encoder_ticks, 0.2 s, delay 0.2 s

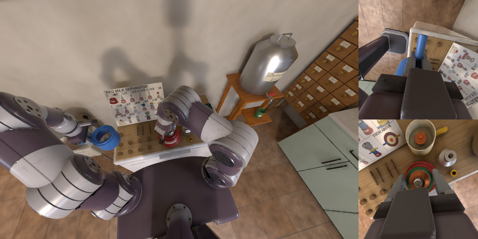R joints -39 12 57 94 -94 25 146, 409 -28 185, 49 -15 -86, -29 -96 0, 73. L joints 35 9 33 100 0 38 56, 351 390 288, 0 0 -100, 100 1 0, 18. Torso joints 876. Base. Camera 10 -13 888, 52 -12 -84, -22 -98 0
1607,2190,2696,3115,977,2331,3713,73,2442,2146,2419,3188,2049,2483,2680,18,876,0,0,2048

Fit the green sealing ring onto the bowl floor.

1618,2217,2716,3080,964,2310,3721,63,2443,2146,2418,3188,2052,2485,2678,0,876,0,0,2048
